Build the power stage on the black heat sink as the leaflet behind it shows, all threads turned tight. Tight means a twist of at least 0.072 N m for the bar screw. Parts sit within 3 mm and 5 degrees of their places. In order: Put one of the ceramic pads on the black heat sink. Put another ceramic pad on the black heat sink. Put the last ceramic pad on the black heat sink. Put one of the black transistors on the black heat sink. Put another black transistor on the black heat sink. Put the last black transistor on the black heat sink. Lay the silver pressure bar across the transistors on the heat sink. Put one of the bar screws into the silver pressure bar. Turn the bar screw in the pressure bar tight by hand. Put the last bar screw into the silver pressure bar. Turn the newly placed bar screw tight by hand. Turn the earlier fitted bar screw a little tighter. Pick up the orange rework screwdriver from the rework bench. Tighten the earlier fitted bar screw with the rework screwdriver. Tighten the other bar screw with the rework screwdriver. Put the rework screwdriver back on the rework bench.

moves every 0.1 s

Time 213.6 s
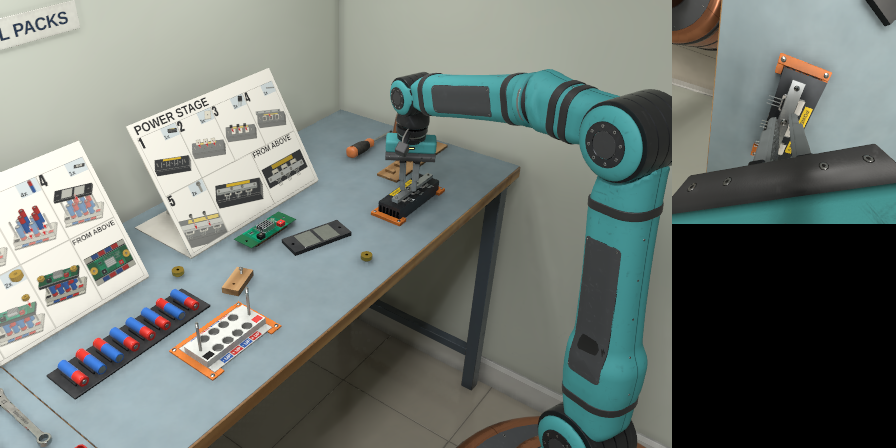C533 R541702591500600500400500501015

R501499499500436500500
R501499499500436500500
R501498499500435500500
R501498499500435500500
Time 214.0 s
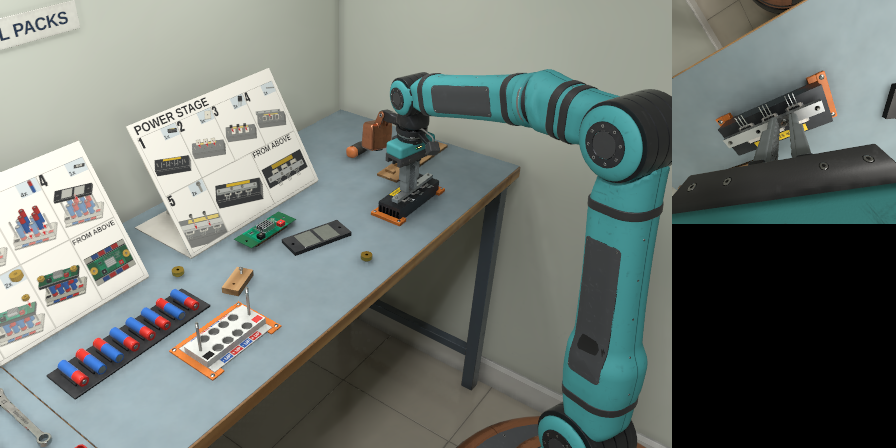C533 R541702590500600500431500428015

R501498499500435500500
R501499499500435500500
R501499499500435500500
R501499500499436500500
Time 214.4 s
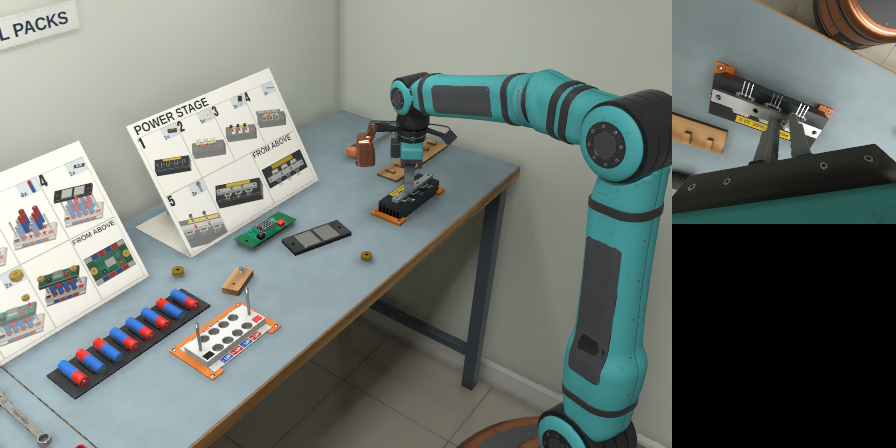C533 R541702590500600501506501400015

R501499500499436500500
R500499500500436500500
R500499499500435500500
R501498499500435500500
